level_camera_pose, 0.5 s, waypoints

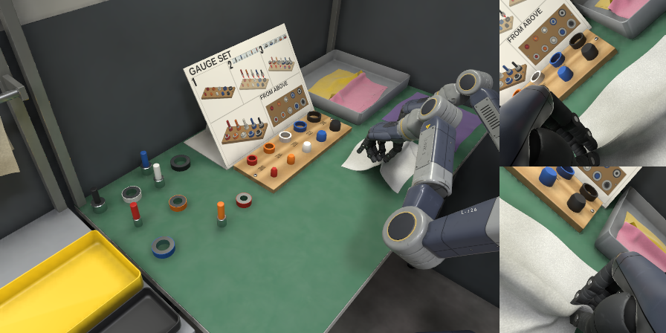R 476 726 999, -4 100 0, -80 -3 59, 0, tips 14 40 124, 21 51 126, 3 50 125, -13 47 121, -28 49 109. L 355 694 858, 0 100 6, 63 5 -77, 0, tips 16 -29 123, 21 -43 123, 4 -42 123, -12 -47 121, -28 -88 110. Base. Camera 1602, 0 65 76, 100 0 0
R619682500496600500420497559000t500500500i500500500m500500500r500500500l500500500 L589673464500600506563505423000t500500500i500500500m500500500r500500500l500500500 B500500500

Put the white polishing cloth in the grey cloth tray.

R621641499497600496424500565000t506538479i498478489m502491495r500501500 L587640467509599506559500420000t503467486i497516491m501505496l500499500
